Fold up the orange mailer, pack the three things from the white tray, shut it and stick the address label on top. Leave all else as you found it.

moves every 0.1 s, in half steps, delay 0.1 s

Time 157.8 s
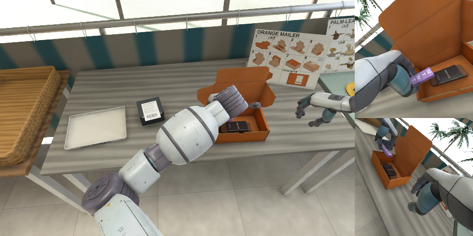C551 R622661376492599511440487579031t522532653i530584654m506583654e710641264 L540669385499600499516499401030t521467653i530417655m506416654e453636293

L598506511502516499500e560510540
L591506512500516500500
L556500508
L518500501
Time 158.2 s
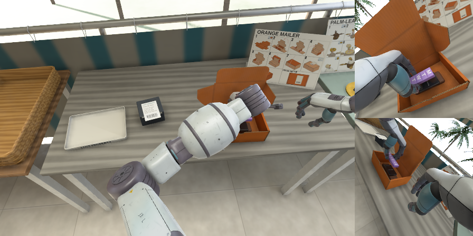C551 R622661376492599511440487579031t522532653i530584654m506583654e710641264 L560669387499600500503500400030t521467653i530417654m506416654e465638301

hold
hold
L499500498502502499500
L501506502
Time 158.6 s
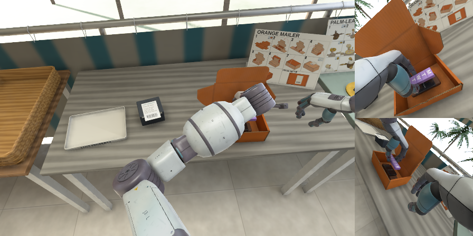C551 R622661376492599511440486579031t522532653i530584654m506583654e710641264 L560669387499600500503500400030t521467653i530417654m506416654e464638301

L501532504
L500558507
L498560507
L498548507e500510490
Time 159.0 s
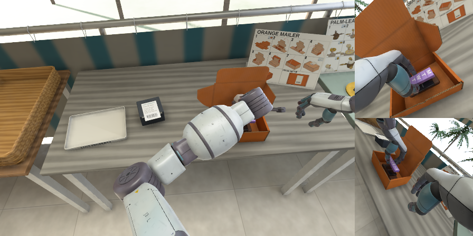C551 R622661376492599511440487579031t522532653i530584654m506583654e710641264 L561678388500600500503500400030t521467653i530417654m506416654e465642298

L500536503
L500528503t500493499i500505499m500503499
Lt500498500i500502500m500501500
L500504500t500500499i500499500m500499500
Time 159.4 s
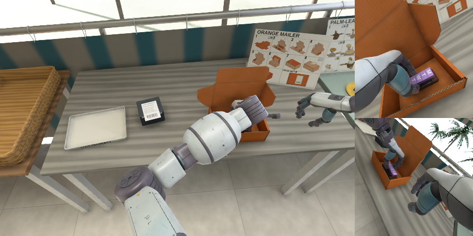C551 R622661376492599511440486579031t522532653i530584654m506583654e710641264 L561685389500600500503500400030t521467653i530417654m506416654e466643297

Lt500500499
Lt500501500i500499500m500499500
Li500498500m500499500
Lt500503500i500496500m500497500
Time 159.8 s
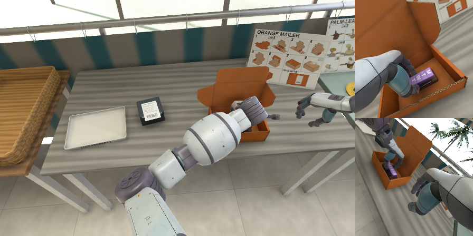C551 R622661376492599511440486579031t522532653i530584654m506583654e710641264 L561685389500600501503501400033t521469653i530416654m506415654e465643297

Lt500503500i500494500m500496500
Li500494500
Li500497500
Li499500500
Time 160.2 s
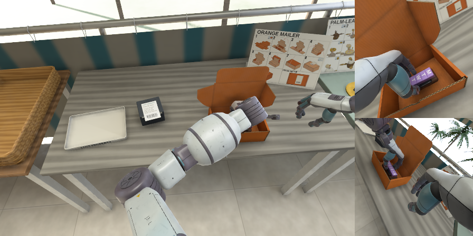C551 R622661376492599511440486579031t522532653i530584654m506583654e710641264 L561685389500600500503500400041t521472653i530410654m506411654e465643297

Li500501500
Lm500499500
hold
Lm500499500
R498500501500502503500 L500494500
R494496505500512510500 L500458493499500498500t501501500
R489492508499524516500 L496422488
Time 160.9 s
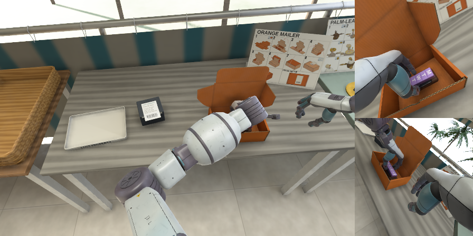C551 R621661376489599511444485581031t522532653i530584654m506583654e709642263 L561682388500600500503500400042t521472653i530411654m506410654e465642297

R486488508500528520500 L476416488501498494500e470474503
R484490509500530520500 L453432488500496487500t500500501i500501500m500501500e448478484
R484492509500530520500 L426452491502494479500t500496500i500504500m500505500e428484457
R483490510500530520500 L406466495502492473500t500496500e414488435
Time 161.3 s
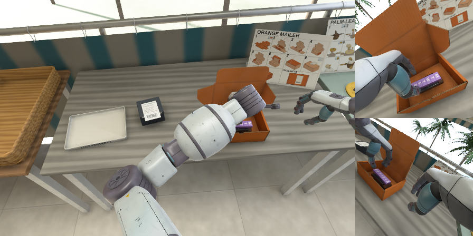C551 R618658378477596514466478592031t522532653i530584654m506583654e703651259 L552667386509600501505501400040t521472653i530412654m506412654e454638294

R482490509500530520500 L395472496503492470500t500496500i500504500m500504500e410486423
R483490508500530520500 L395474496503494470500i500501500m500499500e412482419
R483492508500530520500 L396474495503494470500t500501500m500501500e419476418
R484492509500530520500 L398476497503492470500t499500500m500501500e424474419
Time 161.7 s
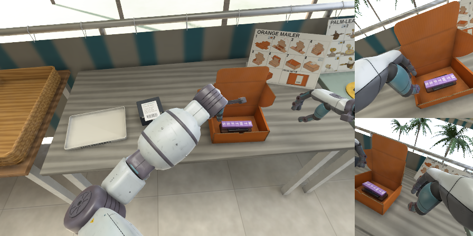C551 R614656381465591520491475596031t522532653i530584654m506583654e692661256 L530661386531595504511501401034t522469653i530415654m506414654e435634276

R484492509500530520500 L405476504503490470500t500495499i500503500m500502500e438474427
R482492509500530520500 L416478511503490470500t500499500i500501500
R482492509500530520500 L431476524506490471500t500498500i500501500
R483494508499530518500 L446482538507488470500t500501500
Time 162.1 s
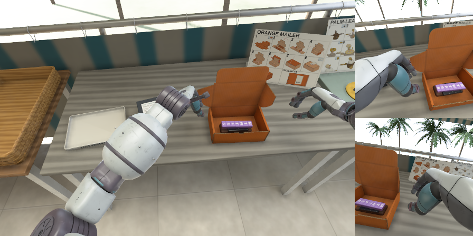C551 R610654383456585529517476596031t522532653i530584654m506583654e677670253 L512655389550586510519500402030t521467653i530417654m506416654e425629263

R484492509499530518500 L465480554509486468500t500501500
R483492510500530520500 L478482564509486468500
R482494509500530520500 L487484570509486468500
R480494507500530520500 L491484564507486470500
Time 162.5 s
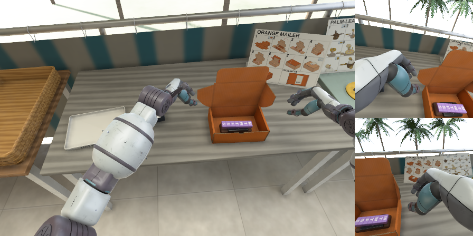C551 R606651385451578539541482589031t522532653i530584654m506583654e660678251 L507650402568571520528500404031t521468653i530417654m506416654e428633263

R480492507498530521500e415524496 L494490539506490481500
R480490507497530520500e437516502
R480490507499530518500e458508507
R480492507500530520500e467506510 L502500499
